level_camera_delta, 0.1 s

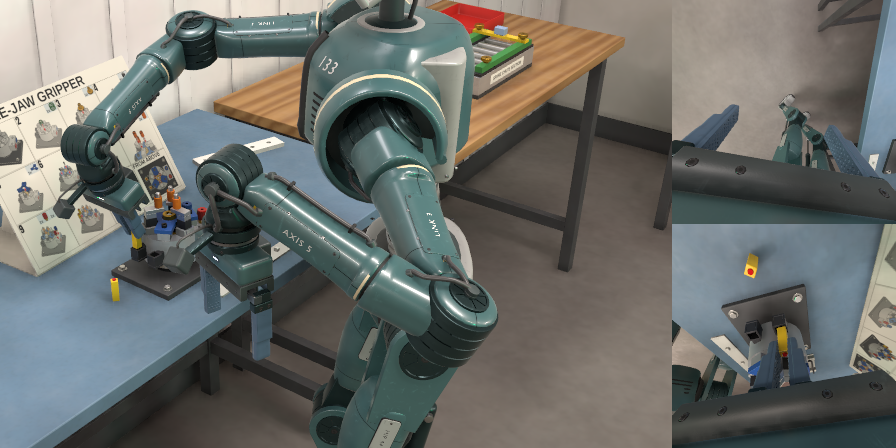R -328 839 1484, 23 91 35, -82 -1 58, 11. L -106 707 1012, 1 100 1, -58 0 82, 110. Base. Camera 945, 1 48 88, 100 -3 0

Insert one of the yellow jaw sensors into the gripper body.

R499501499500500500497 B500500500
